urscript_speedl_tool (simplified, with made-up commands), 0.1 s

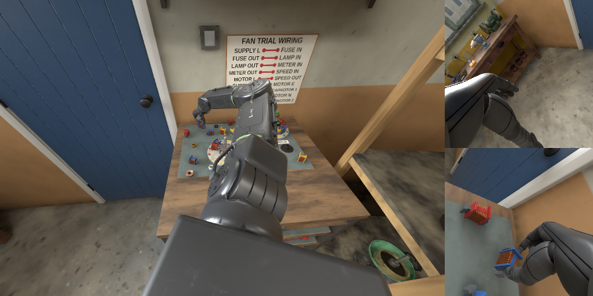R -116 487 727, 16 97 20, -78 0 62, 13, tips 13 21 104, 13 58 105, 5 36 55, -8 34 50, -18 33 45. L -504 340 -221, 0 100 0, 97 0 -26, 81, tips 13 10 103, 18 -89 104, 3 -90 105, -11 -90 102, -24 -88 86. Base. Head -75 43. Camera 1406, 0 68 73, 100 0 0

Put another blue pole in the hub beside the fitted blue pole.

right: speedl(in_tool([-0.015, -0.176, -0.102, 0.17, 0.10, 0.65]), a=5)
right: rq_move(255)
right: set_thumb([0.000, 0.000, 0.000])
right: set_index([0.000, 0.000, 0.000])
right: set_middle([0.000, 0.000, 0.000])
right: set_ring([0.000, 0.000, 0.000])
right: set_little([0.000, 0.000, 0.000])
left: speedl(in_tool([0.000, 0.000, 0.000, 0.00, 0.00, 0.00]), a=5)
left: rq_move(0)
left: set_thumb([0.000, 0.000, 0.000])
left: set_index([0.000, 0.000, 0.000])
left: set_middle([0.000, 0.000, 0.000])
left: set_ring([0.000, 0.000, 0.000])
left: set_little([0.000, 0.000, 0.000])
set_base([0.000, 0.000, 0.00])
set_head([0.00, 0.00])
